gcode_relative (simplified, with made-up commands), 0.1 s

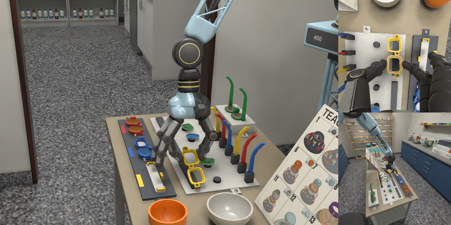R 788 89 61, 8 26 -96, 96 -28 1, 37, tips 0 -32 176, 30 95 176, 0 29 178, -30 95 176. Base. Camera 1350 908 630, -47 -78 -41, -86 50 3

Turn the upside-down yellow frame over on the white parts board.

G91 G1 X-0.1 Y-1.7 Z-4.8 A-2.7 B0.3 C-0.3 S22.4
